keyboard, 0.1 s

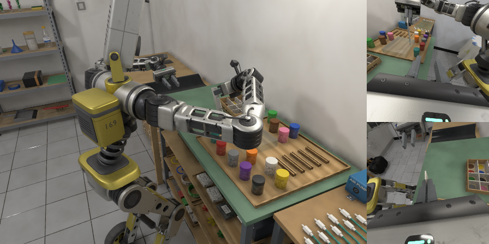R 126 473 1035, -54 53 65, 77 1 63, 2. L -73 489 1175, 48 27 -84, -88 6 -48, 34. Base. Camera 705, -2 51 86, 100 5 0

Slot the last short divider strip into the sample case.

R> a24 r10 w13 i4 q2 j3 x2 L> d12 s7 k4 q5 l2
